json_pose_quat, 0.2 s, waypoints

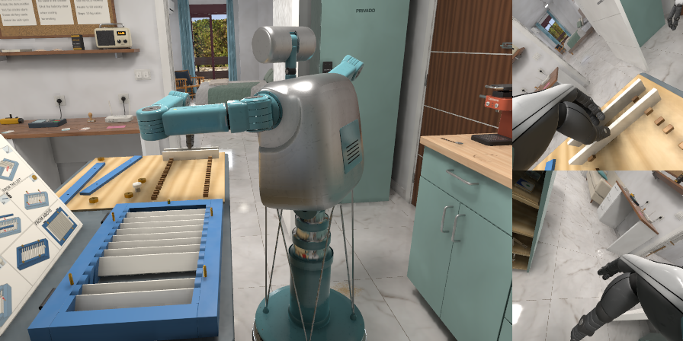R 261 -395 795, -8 0 -100, 100 0 -8, 96, tips 15 -12 123, 21 106 124, 4 106 125. L 523 66 953, 0 0 -100, -60 80 0, 13, tips 16 -33 125, 21 -61 125, 5 -61 126. Base. Camera -499 1140 1340, 52 -79 -33, -84 -54 -2
{"right": {"position": [0.261, -0.395, 0.795], "rotation": [0.028, -0.706, -0.707, 0.027], "gripper": 0.096, "thumb": [0.015, -0.012, 0.123], "index": [0.021, 0.106, 0.124], "middle": [0.004, 0.106, 0.125]}, "left": {"position": [0.523, 0.066, 0.953], "rotation": [0.000, -0.318, 0.948, -0.001], "gripper": 0.013, "thumb": [0.016, -0.033, 0.125], "index": [0.021, -0.061, 0.125], "middle": [0.005, -0.061, 0.126]}, "base": [0.000, 0.000, 0.000]}

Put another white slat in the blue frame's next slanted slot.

{"left": {"position": [0.523, 0.068, 0.939], "gripper": 0.009, "thumb": [0.015, -0.037, 0.124], "index": [0.021, -0.059, 0.125], "middle": [0.005, -0.057, 0.125]}}
